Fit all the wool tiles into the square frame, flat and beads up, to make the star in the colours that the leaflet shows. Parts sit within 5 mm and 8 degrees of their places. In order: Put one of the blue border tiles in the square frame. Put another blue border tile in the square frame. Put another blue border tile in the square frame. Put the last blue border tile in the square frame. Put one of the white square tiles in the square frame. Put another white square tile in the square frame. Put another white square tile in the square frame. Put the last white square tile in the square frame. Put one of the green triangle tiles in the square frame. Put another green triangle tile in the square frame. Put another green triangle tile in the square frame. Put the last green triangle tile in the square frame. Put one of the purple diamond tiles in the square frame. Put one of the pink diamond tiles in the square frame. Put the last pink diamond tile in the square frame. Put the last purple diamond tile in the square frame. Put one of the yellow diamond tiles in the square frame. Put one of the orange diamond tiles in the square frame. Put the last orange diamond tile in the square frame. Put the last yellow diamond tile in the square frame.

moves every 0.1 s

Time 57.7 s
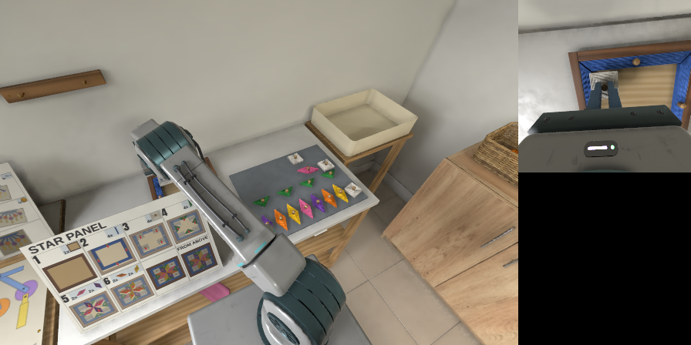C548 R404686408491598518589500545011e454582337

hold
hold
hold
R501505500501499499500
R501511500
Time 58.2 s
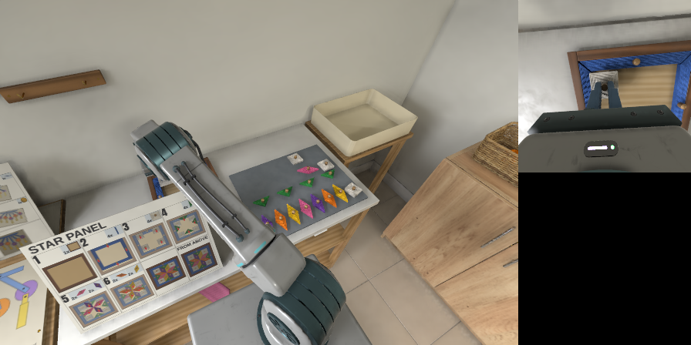C548 R404688408492598519589499546011e454582338

R501514500
R501512500
R499508500
R497506501
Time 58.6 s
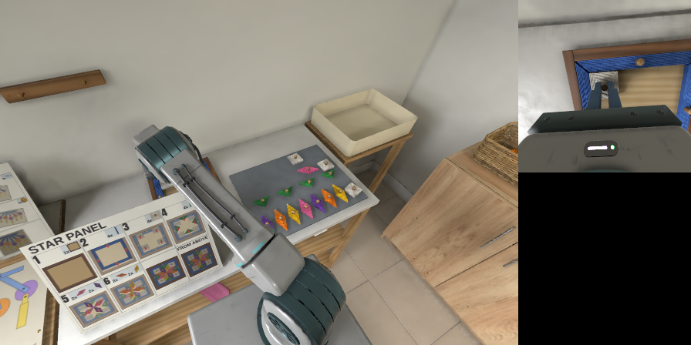C548 R404692408492598519589499546011e453586338

R498504501
R500503501
R500501500
hold
hold
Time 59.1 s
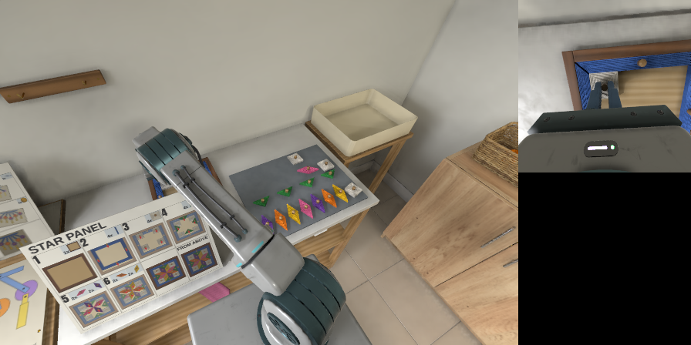C548 R403693408492598519589498546011e453587338

R500501500500500500513
hold
R500500500
hold
hold
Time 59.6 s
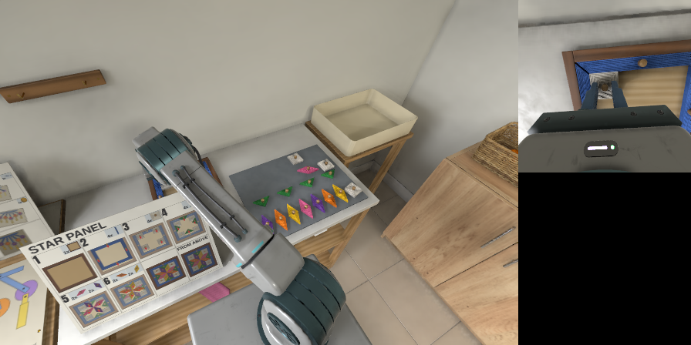C548 R403693408492598519589498546024e452587338

hold
R500492500
R503484501
R516481504499499499500
